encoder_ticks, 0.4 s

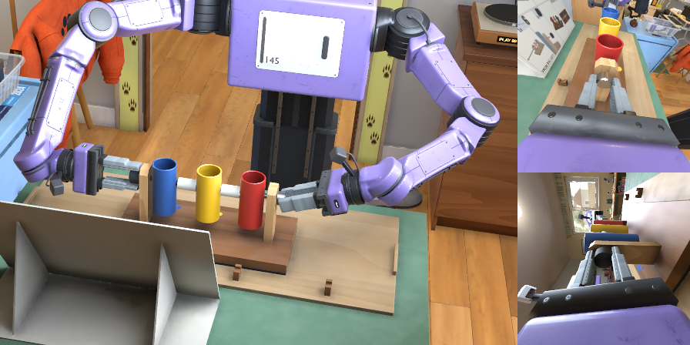R joints 102 48 29 62 74 -111 165, 555 -285 133, 5 100 0, 21 -1 -98, 31. L joints 65 38 111 79 114 69 -94, 569 29 132, -5 -92 -38, -100 5 0, 27. Torso joints 769. Base. Camera 1998 94 1066, -85 -7 -52, -13 99 7
3205,2591,2377,2758,2891,784,3921,31,2782,2481,3310,2949,3347,2832,979,27,769,0,0,2048

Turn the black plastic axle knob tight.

3208,2593,2375,2762,2890,786,3920,47,2782,2480,3310,2948,3347,2832,979,17,769,0,0,2048
